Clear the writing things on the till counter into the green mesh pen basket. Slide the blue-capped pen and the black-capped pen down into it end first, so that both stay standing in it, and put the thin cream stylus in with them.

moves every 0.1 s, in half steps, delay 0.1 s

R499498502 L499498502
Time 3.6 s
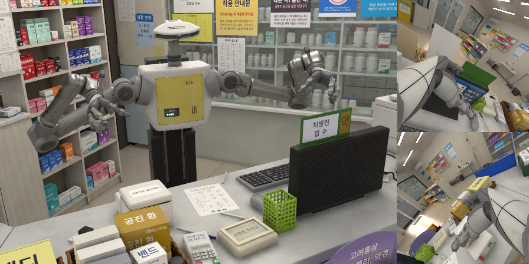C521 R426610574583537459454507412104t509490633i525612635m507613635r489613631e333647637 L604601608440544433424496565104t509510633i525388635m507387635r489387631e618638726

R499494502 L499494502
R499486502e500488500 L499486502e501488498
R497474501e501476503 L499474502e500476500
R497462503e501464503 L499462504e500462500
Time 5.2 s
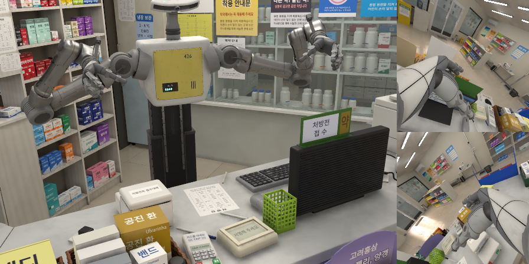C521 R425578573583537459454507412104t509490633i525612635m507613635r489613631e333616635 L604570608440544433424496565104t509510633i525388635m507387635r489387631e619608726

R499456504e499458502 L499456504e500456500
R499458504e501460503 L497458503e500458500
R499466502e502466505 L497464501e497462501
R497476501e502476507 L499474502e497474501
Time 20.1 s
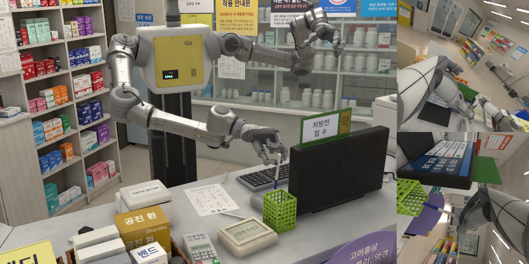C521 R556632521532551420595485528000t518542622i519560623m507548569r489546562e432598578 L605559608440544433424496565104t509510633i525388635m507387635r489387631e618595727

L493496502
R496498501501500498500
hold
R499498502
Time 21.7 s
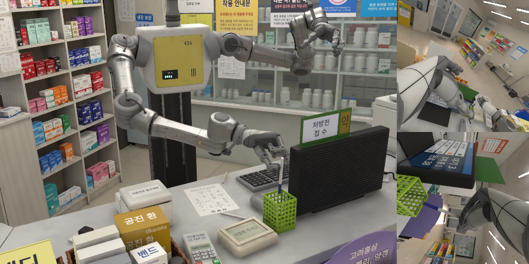C521 R557636519537545419593482532000t518542622i519560623m507548569r489546562e435608583 L604559608440544433424496565104t509510633i525388635m507387635r489387631e618595727

R491580507492496493500
R494576506
R497566503
R497548501
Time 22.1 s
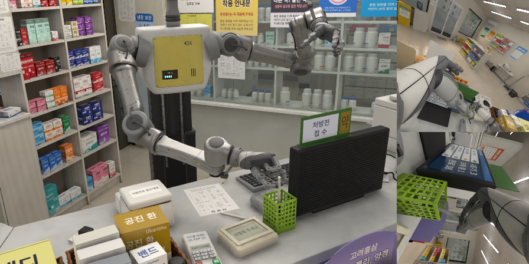C521 R556652520542539418591480537000t518542622i519560623m507548569r489546562e441628599 L604559608440544433424496565104t509510633i525388635m507387635r489387631e618595727

R497532503t500504499i500498499
R497514503t500501500i500499500
Rt500499500i500501500
hold
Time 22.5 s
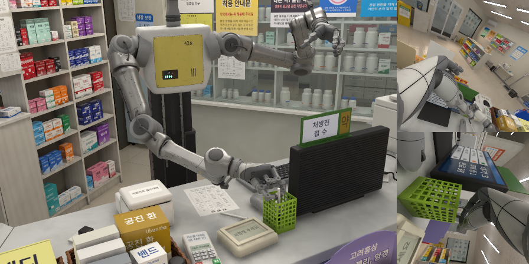C521 R556661520542538418591480537000t518543622i519561623m507548569r489546562e445632605 L604559608440544433424496565104t509510633i525388635m507387635r489387631e618595727

Rt500498500i500501500
Rt499496500i499503500m500499503r500499502
Rt499494500i499504500m500499506r500498505
Rm500499508r500498507
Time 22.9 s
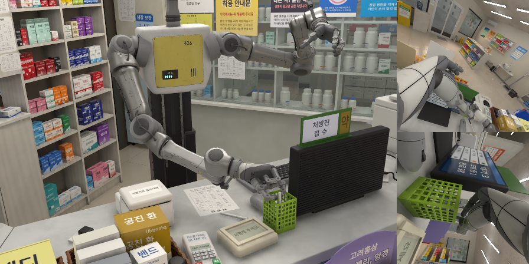C521 R556661520542538418591480537000t518540622i519562623m507548570r489546562e446632605 L604559608440544433424496565104t509510633i525388635m507387635r489387631e618595727

Rm500498504
Rm500499504r500499504
Rm500500502
Rr500500502
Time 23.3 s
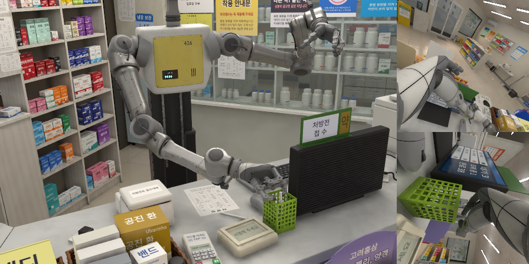C521 R556661520542538418591480537004t517536622i518565623m507545577r489544569e446632605 L604559608440544433424496565104t509510633i525388635m507387635r489387631e618595727

Rm500501502r500500501
hold
hold
R489474513516504497500t499497500i499504500
R482452527534508493500
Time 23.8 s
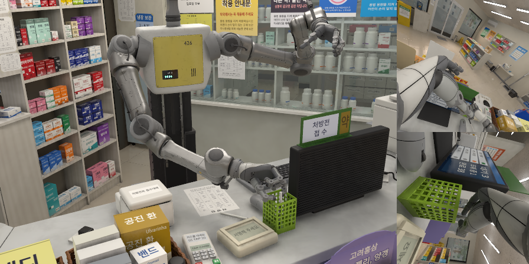C521 R556661521542539418591479536004t517536622i518566623m507546579r489543571e446632605 L604559608440544433424496565104t509510633i525388635m507387635r489387631e618595727

R474448535546516489500
R472454537552522485500
R471458538553528483500t500499500
R469462540553532483500
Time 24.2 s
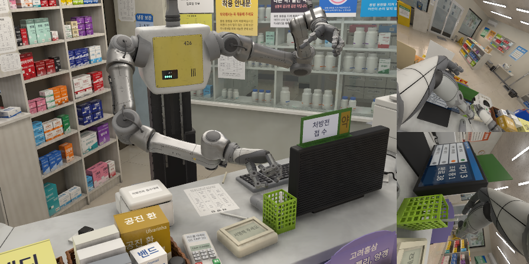C521 R551651528536561430591462514009t517533622i518570623m507547580r489543571e431624593 L604559608440544433424496565104t509510633i525388635m507387635r489387631e618595727

R462468541552536487500e466486483
R454474539548538490500e471494492
R449484535545542493500e480508503
R447492534543546492500e490522516
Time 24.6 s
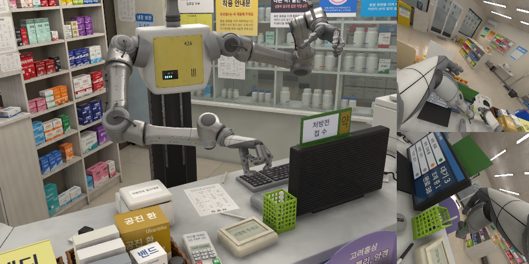C521 R543646536527581448586455475010t517532622i518570623m507547580r489543571e422621589 L604559608440543433424496565104t509510633i525388635m507387635r489387631e618595727

R446502531539548493500
R445510529536550494500
R446518525532554493500
R449522522529556489500
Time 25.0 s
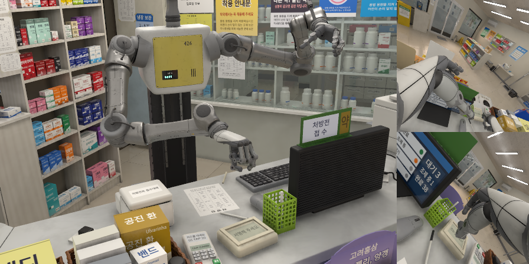C521 R531648543517592466568464436010t517532622i518570623m507547580r489543571e420627594 L604559608440544433424496565104t509510633i525388635m507387635r489387631e618595726

R453530519526558488500
R454534515523558489500e529542549
R459540513521560489500e530534545
R464542510517560487500e523520530
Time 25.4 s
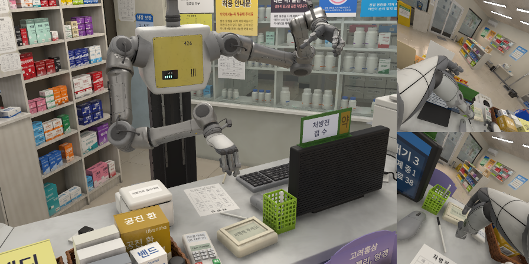C521 R521656548514597479528476407010t517532622i518570623m507547580r489543571e425639606 L604559608440544433424496565104t509510633i525388635m507387635r489387631e618595726

R469546510514560486500e527520531
R471548509512560483500e534526540
R478550507509560482500e544530550
R483552507506560483500e548526549
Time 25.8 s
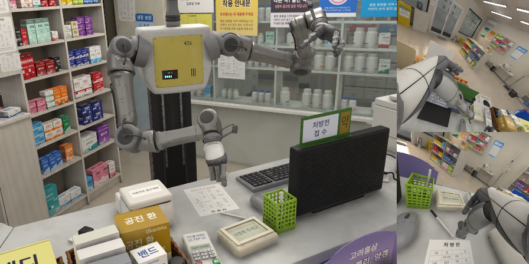C521 R516665550517597482489484402010t517532622i518570623m507547580r489543571e428643612 L604559608440544433424496565104t509510633i525388635m507387635r489387631e618595727

R487554506501554485500e546518544
R492552505498544489500
R495532502496524494500
R495512502499508497500
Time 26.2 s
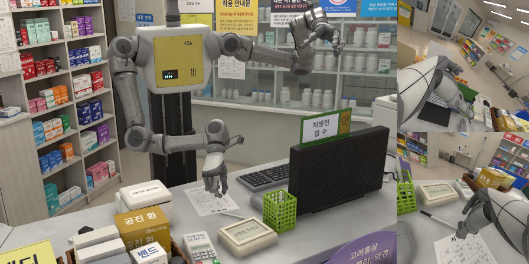C521 R514675551520595477455488412010t517532622i518570623m507547580r489543571e436647621 L605559608440544433424496565104t509510633i525388635m507387635r489387631e618595726

hold
R497498501500500500500
hold
hold
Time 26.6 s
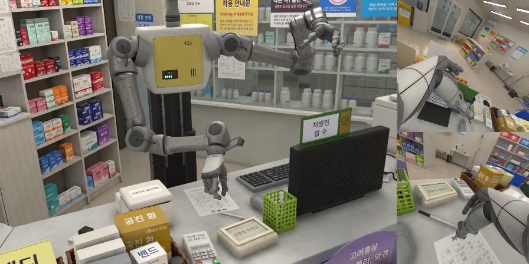C521 R514676551520595476453488412010t517532622i518570623m507547580r489543571e437648622 L604559608440544433424496565104t509510633i525388635m507387635r489387631e618595726

hold
hold
hold
hold
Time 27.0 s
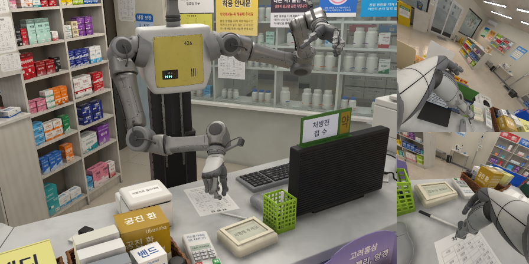C521 R514676551520595476454488412010t517532622i518570623m507547580r489543571e437648622 L604559608440544433424496565104t509510633i525388635m507387635r489387631e618595726

hold
hold
hold
hold
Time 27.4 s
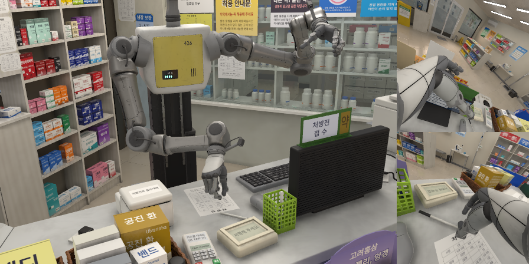C521 R514676551520595476454488412010t517532622i518570623m507547580r489543571e437648622 L604559608440544433424496565104t509510633i525388635m507387635r489387631e618595726

hold
hold
hold
hold
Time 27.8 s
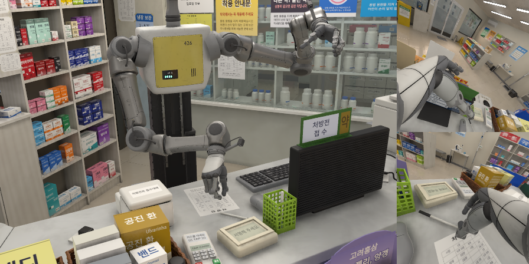C521 R514676551520595476454488412010t517532622i518570623m507547580r489543571e437648622 L604559608440544433424496565104t509510633i525388635m507387635r489387631e618595726

R506510489511500510500
R516522480525500520500
R517530483531500526500e567454463
R510536489529500525500e552450455
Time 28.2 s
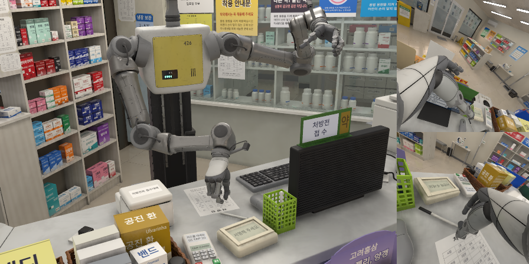C521 R516680548511599487454493411010t517532622i518570623m507547580r489543571e442645620 L604559608440544433424496565104t509510633i525388635m507387635r489387631e618595726

R502542494521502518500e531458460
R497544497512502509500e516472474
R496536501e508488490
R497522501
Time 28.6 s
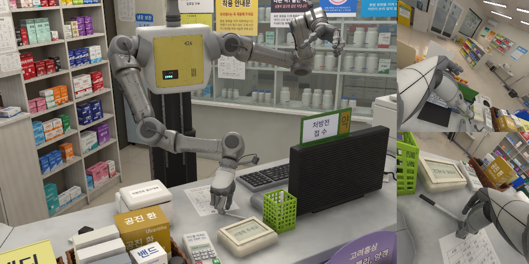C521 R516690547499600500454500411010t517532622i518570623m507547580r489543571e449636612 L604559608440544433424496565104t509510633i525388635m507387635r489387631e618595726

R497512503
hold
hold
hold
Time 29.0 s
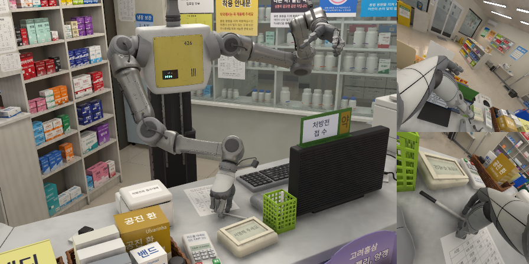C521 R516691548500600500454500411010t517532622i518570623m507547580r489543571e449637613 L604559608440544433424496565104t509510633i525388635m507387635r489387631e618595727

Ri500500501
hold
hold
R497500501
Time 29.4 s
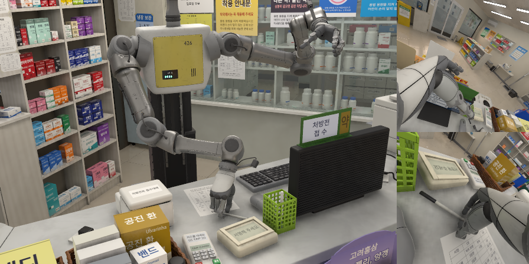C521 R516691548500600500454500411010t517532622i518569624m507547580r489543571e449637613 L604559608440544433424496565104t509510633i525388635m507387635r489387631e618595726

hold
hold
hold
hold
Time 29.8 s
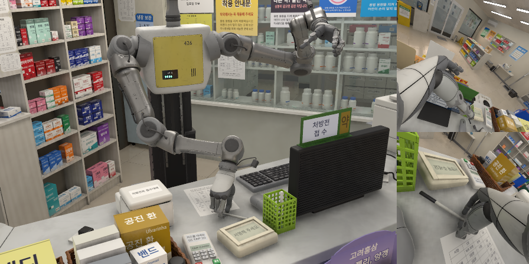C521 R516691548500600500454500411010t517532622i518569624m507547580r489543571e449637613 L604559608440544433424496565104t509510633i525388635m507387635r489387631e618595726

R499502502
Rt500502500i500498500
Rt501505500i501495500
hold
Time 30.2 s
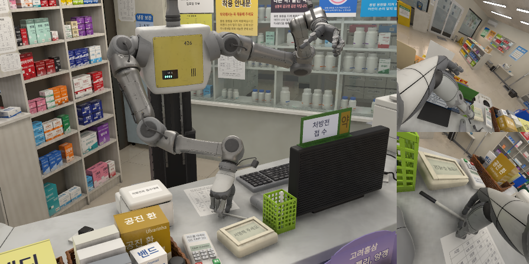C521 R516691548500600499454499411009t517533622i518569623m507547580r489543571e450637613 L604559608440544433424496565104t509510633i525388635m507387635r489387631e618595726

Rt501505500
Rt501505500i500496501
Rt501505500i500496501
Rt501505500i500496501
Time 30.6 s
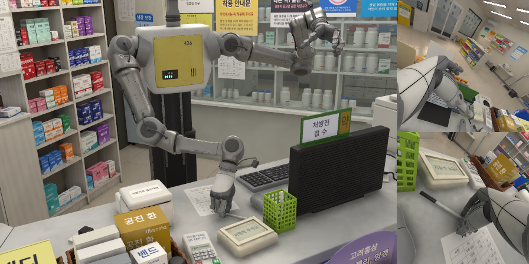C521 R517691548500600499454499411000t518539622i519563623m507547580r489543571e450637613 L604559608440544433424496565104t509510633i525388635m507387635r489387631e618595726

Rt501505500i501495500
Rt500501500i500499500
Rt500503498i500496498m500501499r500500498
Rt500504498m500500496r500500497
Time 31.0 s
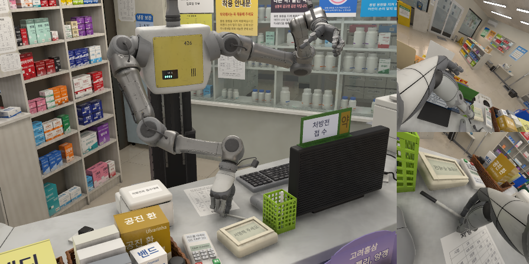C521 R517691548500600500454499411000t518542622i519561624m507547579r489543571e450637613 L604559608440544433424496565104t509510633i525388635m507387635r489387631e618595726

Rt501505498i501495498r500500497
Rm500500497r500500497
Rm500500497r500500497
Rt500505499m500500497r500500497
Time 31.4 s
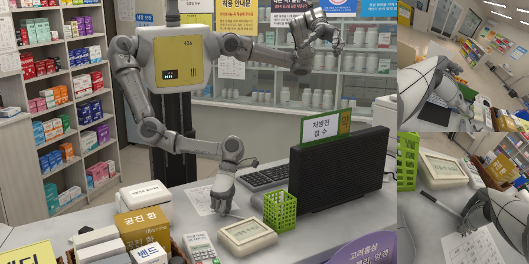C521 R517692548500600500454500411000t518542622i519561623m507547576r489543567e450637613 L604559608440544433424496565104t509510633i525388635m507387635r489387631e618595726

Rm500500497r500500497
Rm500500497r500501497
hold
R497500501m500501498
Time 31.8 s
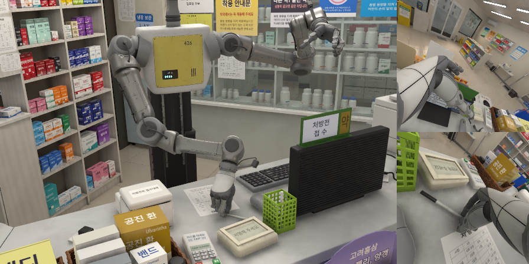C521 R517691548500600500454500411000t518543622i519561623m507547572r489544563e450637613 L604559608440544433424496565104t509510633i525388635m507387635r489387631e618595726

R497494501t500504498m500501498r500501499
R497486501
R497478501
R497472501500498500500
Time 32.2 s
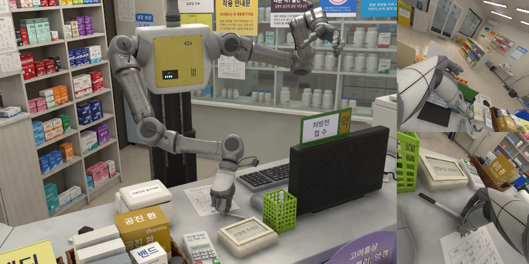C521 R517689548500600500454500411000t518542622i519560623m507548569r489545562e449637612 L604559608440544433424496565104t509510633i525388635m507387635r489387631e618595726

R497458501497494503500
R499440502494486506500
R503426499485472512500
R505420498479458516500e467486467
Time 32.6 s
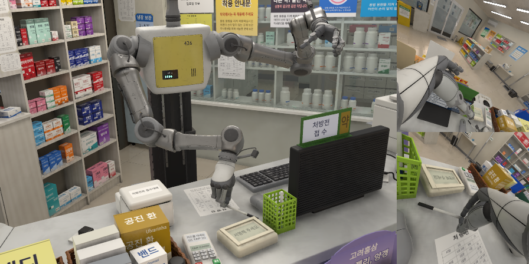C521 R517680547497600496461495408000t518542622i519560623m507548569r489545562e448636611 L604559608440544433424496565104t509510633i525388635m507387635r489387631e618595726

R505424498476452519500e461482460
R506428496474452518500e459480460
R506438494476452519500e461478462
R507440492476452519500e459474462
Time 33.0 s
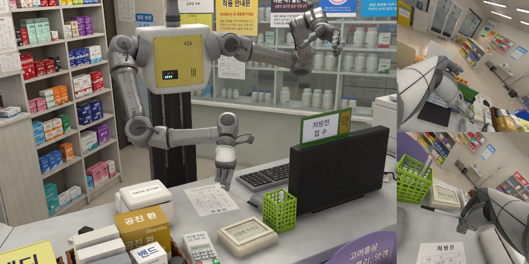C521 R518665546489596476495475403000t518542622i519560623m507548569r489545562e440633604 L604559608440544433424496565104t509510633i525388635m507387635r489387631e618595726

R505446491477452517500e455470460
R505448491475450516500e453466460
R506450489477450517500e453462460
R509452488477452517500e455458460
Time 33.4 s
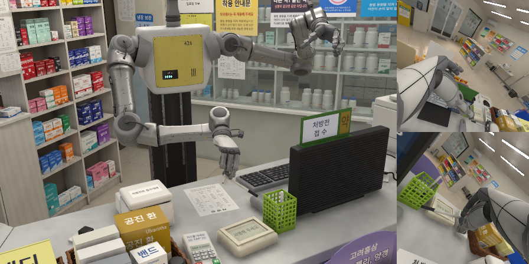C521 R520653543488588455533461414000t518542622i519560623m507548569r489545562e430627595 L604559608440543433424496565104t509510633i525388635m507387635r489387631e618595726

R509454486475452516500e455454460
R509454486475450516500
R508456484477450517500
R509456482477450517500
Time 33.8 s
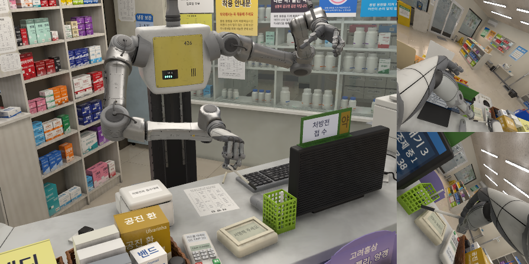C521 R523643539496577437565454439000t518542622i519560623m507548569r489545562e421618587 L604559608440544433424496565104t509510633i525388635m507387635r489387631e618595727

R512456479477452517500
R515456478475450516500e465434466
R515458476475450516500
R516458474477450517500
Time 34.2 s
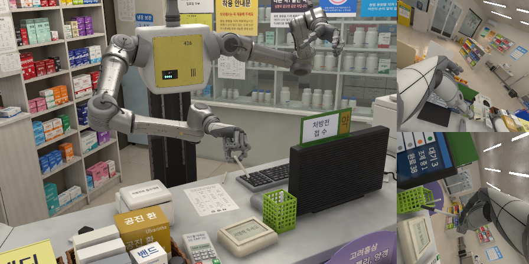C521 R527634534511565425586456474000t518542622i519560623m507548569r489545562e412606580 L604559608440544433424496565104t509510633i525388635m507387635r489387631e618595727

R521456471477450517500
R526456469477450517500
R534458465477450517500
R541458464477450517500
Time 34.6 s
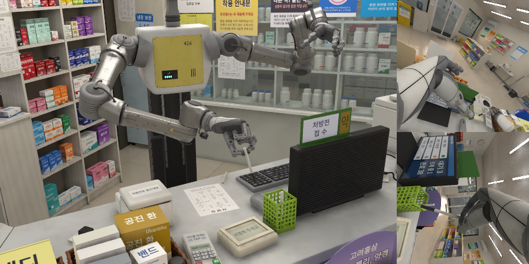C521 R533626528530554421594468513000t518542622i519560623m507548569r489545562e408594576 L604559608440544433424496565104t509510633i525388635m507387635r489387631e618595727

R560466469477454517500
R579476476480460514500
R579492494488474509500
R564506512
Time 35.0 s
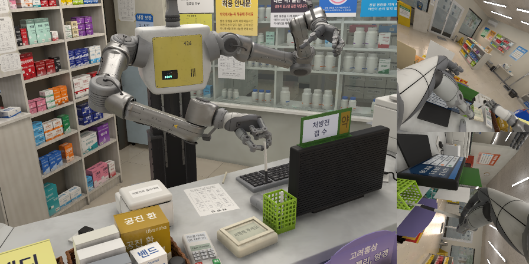C521 R549620522549546426587484547000t518542622i519560623m507548569r489545562e422587574 L605559607440544433424496565104t509510633i525388635m507387635r489387631e618595727

R535508515
hold
R497496503
hold
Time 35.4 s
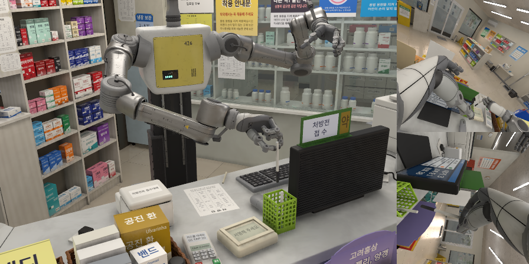C521 R554621524549546426587484547000t518542622i519560623m507548569r489545562e426589574 L604559608440544433424496565104t509510633i525388635m507387635r489387631e618595727

R497500503
R495514507502498501500
R493530512504494501500
R494552506506490502500
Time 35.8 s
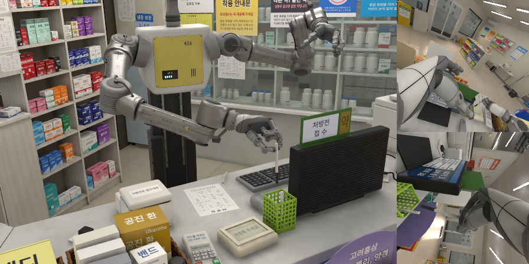C521 R554624525550547427586484548000t518542622i519560623m507548569r489545562e426589574 L604559608440544433424496565104t509510633i525388635m507387635r489387631e618595727

R495568496506490500500
R496578492506490500500
R498580495506490502500
R499578497
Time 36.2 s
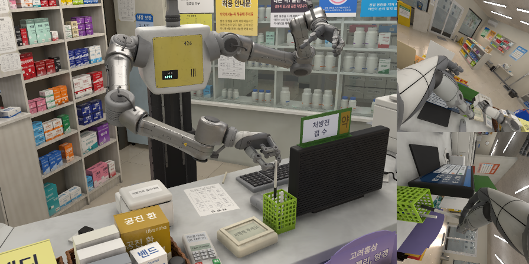C521 R554638524554551433582482554000t518542622i519560623m507548569r489545562e428601579 L604559608440544433424496565104t509510633i525388635m507387635r489387631e618595727

R497576501
R497572503
R497564503
R497548503
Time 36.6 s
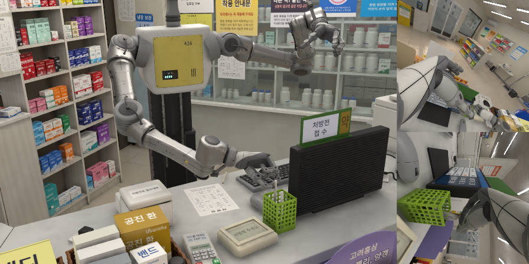C521 R554654524555552435582482555000t518542622i519560623m507548569r489545562e434613586 L604559608440544433424496565104t509510633i525388635m507387635r489387631e618595727

R497530501i500497499
R497514501t500501500i500499500
R497502503t500499500i500501500
hold
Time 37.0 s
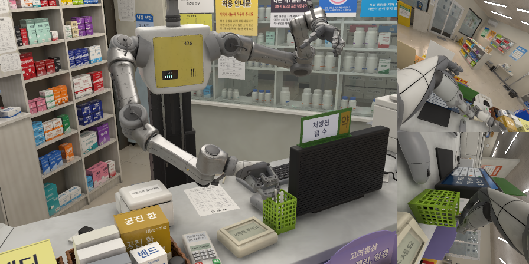C521 R554661524555552435582482555000t518542622i519560624m507548569r489545562e437618590 L604559608440544433424496565104t509510633i525388635m507387635r489387631e618595727

Rt500499500i500501500
Rt500496500i500503500m500499503r500499502
Rt499494500i499505500m500499506r500499505
Rm500499508r500499506
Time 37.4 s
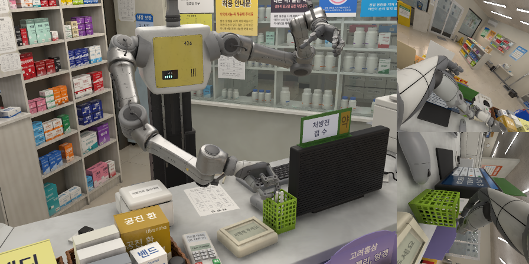C521 R554661524555552435582482555000t518540622i519562623m507547571r489545563e437618590 L604559608440544433424496565104t509510633i525388635m507387635r489387631e618595727

Rm499500507r500499506
Rm499500502r500499504
Rm500500502
Rm500500502r500500501
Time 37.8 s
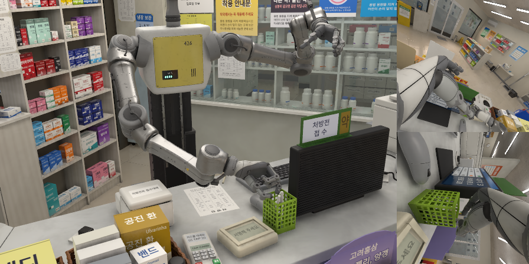C521 R554661524555552435582482555004t517536622i518566624m507546579r489543570e437618590 L604559608440544433424496565104t509510633i525388635m507387635r489387631e618595727

Rr500500501
hold
Rm500501501
hold
hold
hold
R497496501
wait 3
R485474518t499496500i499503500
R469452538
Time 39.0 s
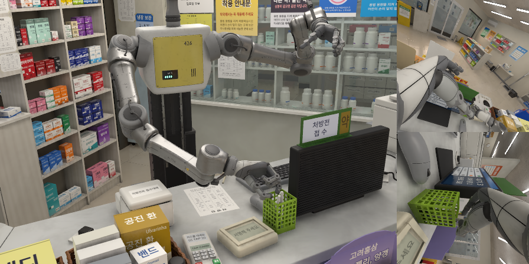C521 R554659525555552435582482555006t517535622i518567624m507547580r489543571e435617589 L605559608440544433424496565104t509510633i525388635m507387635r489387631e618595727

R453438559506504500500i500502500
R446440578515508499500t500499500
R445452593523512500500
R449468600529514502500
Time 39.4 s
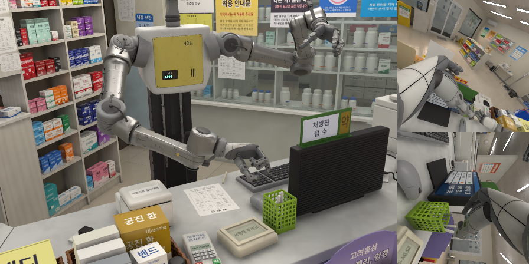C521 R543648540551558436585478548010t517532622i518569624m507547581r489543571e415606580 L604559608440544433424496565104t509510633i525388635m507387635r489387631e618595727

R451482606533516503500
R450492608537518503500e460442481
R450500607539520504500
R453506606539522504500
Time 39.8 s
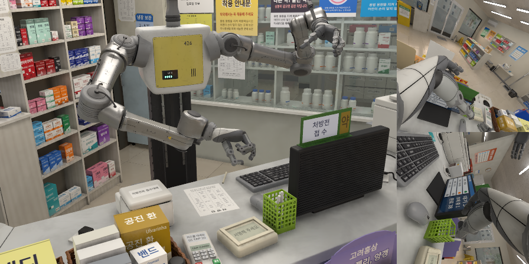C521 R533646562543573447590469530010t517532622i518569624m507547581r489543571e405594576 L604559608440543433424496565104t509510633i525388635m507387635r489387631e618595727

R455514605539522504500
R457520606539520504500e485514507
R458528604537520503500e487528512
R459536602537520505500
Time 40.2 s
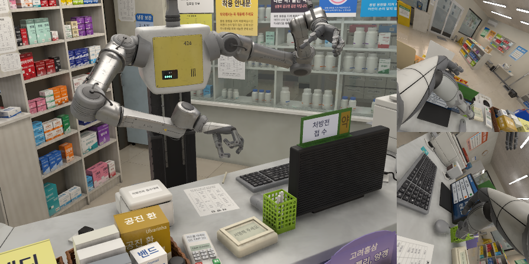C521 R525650582535585461594466510010t517532622i518569624m507547581r489543571e402596577 L604559608440544433424496565104t509510633i525388635m507387635r489387631e618595727

R463544597535518504500
R465554591531518503500
R468570582527514501500e487576542
R474580567523512502500e488572545
